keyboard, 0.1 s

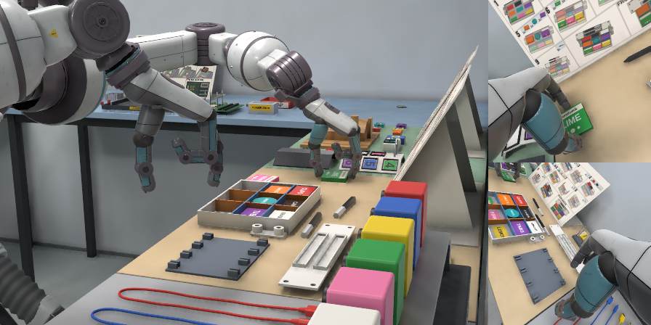R -97 251 962, -1 100 0, 97 1 26, 50, tips 21 10 154, 21 106 155, 8 54 93. L 210 386 1517, 1 100 0, -96 1 28, 36, tips 21 -17 153, 22 -93 155, 9 -54 92. Base. Camera 406, 0 23 97, 100 2 0

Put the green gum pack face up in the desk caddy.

L> r2 x17 thumb 0 -2 0 index 0 2 0
